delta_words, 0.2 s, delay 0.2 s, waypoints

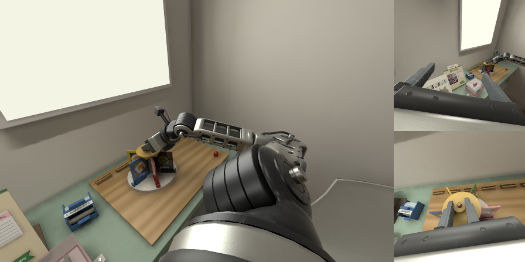R -185 321 478, -72 59 36, 45 0 89, 25. L -329 34 -229, -30 11 95, 94 22 27, 110. Base. Head -70 28. Camera 473, 0 47 88, 100 0 0

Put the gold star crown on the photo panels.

R right 0 open 19 L right 0 tipaway 0 B500500500 E501500
